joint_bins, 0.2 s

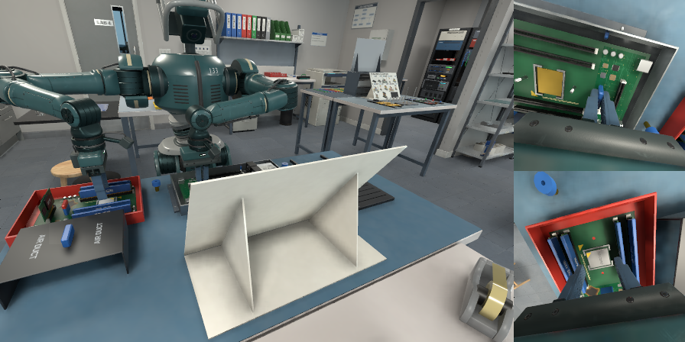R joints 94 75 -100 118 -92 84 -47, 381 -332 60, 0 0 -100, 100 0 0, 53. L joints 89 4 -99 90 -91 81 87, 397 -65 35, 0 0 -100, 0 -100 0, 7. Torso joints 400. Base. Camera 1068 -214 419, -80 40 -44, 43 90 5

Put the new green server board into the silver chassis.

127 129 127 129 126 128 129 124 128 128 128 128 128 128 128 0 128 128 128 128
